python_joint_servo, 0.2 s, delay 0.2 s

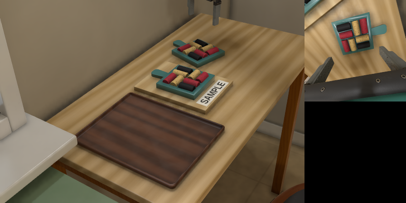R joints 40 7 93 0 80 86, 568 -432 145, 0 0 -100, 81 -59 0, 110. Camera 350 905 729, 24 -79 -57, -96 -27 -4
arm.servo_j([0.706, 0.119, 1.632, -0.002, 1.389, 1.498])
arm.gripper.move(0.110)

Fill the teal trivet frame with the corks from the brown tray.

finish()
